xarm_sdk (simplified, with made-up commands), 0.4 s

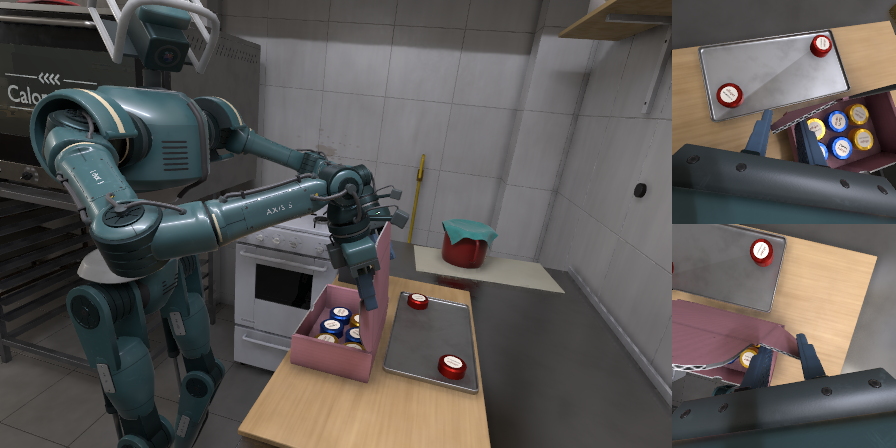R 598 -180 203, 31 13 -94, 44 -90 2, 32. L 596 102 172, 51 -25 -82, -43 -90 0, 30. Base. Camera 672 -795 529, -22 93 -31, 96 26 10
right.set_servo_cartesian([597.8, -180.0, 203.1, 178.7, -19.6, 26.7])
right.set_gripper_position(251)
left.set_servo_cartesian([595.8, 102.4, 172.2, 179.7, -34.6, -25.6])
left.set_gripper_position(231)
base.move(0.0, 0.0, 0.0)

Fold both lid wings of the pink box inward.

right.set_servo_cartesian([586.7, -160.1, 204.0, 179.3, -19.8, 9.0])
right.set_gripper_position(179)
left.set_servo_cartesian([576.4, 80.9, 173.3, 179.5, -34.6, -8.4])
left.set_gripper_position(160)
